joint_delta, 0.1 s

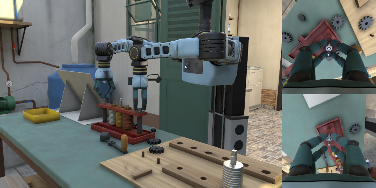R joints 100 14 -104 67 -76 83 46, 558 -61 164, 0 1 -100, -100 -8 0, 8, tips 19 -12 131, 19 12 131, -19 12 131, -19 -12 131. L joints 96 47 -97 109 -87 86 137, 452 165 147, 0 0 -100, 25 97 0, 7, tips 19 12 131, 19 -12 131, -19 -12 131, -19 12 131. Torso joints 742. Base. Camera 780 1183 363, -31 -94 -15, -95 31 0

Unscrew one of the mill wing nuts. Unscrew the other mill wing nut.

R483499497499489488446501t500500500i500500500m500499500r500500500 L500500500500500500500501t500499500i500500500m500500500r500500500
